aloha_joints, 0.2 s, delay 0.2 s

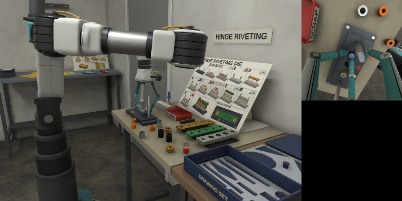R joints 90 37 -90 118 -96 89 87, 402 -56 35, 0 0 -100, -99 11 0, 21, tips 0 -17 200, 15 9 200, -15 8 199. Torso joints 281. Base. Camera 28 -931 356, 40 88 -27, 91 -42 0
[1.563, 0.652, -1.564, 2.055, -1.677, 1.559, 1.514, 0.12, 0.000, -0.017, 0.200, 0.015, 0.009, 0.200, -0.015, 0.008, 0.199, 0.281, 0.000, 0.000, 0.000]

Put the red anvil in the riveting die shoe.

[1.575, 0.652, -1.554, 2.057, -1.661, 1.570, 1.514, 0.15, 0.000, -0.020, 0.200, 0.017, 0.010, 0.200, -0.017, 0.010, 0.199, 0.281, 0.000, 0.000, 0.000]
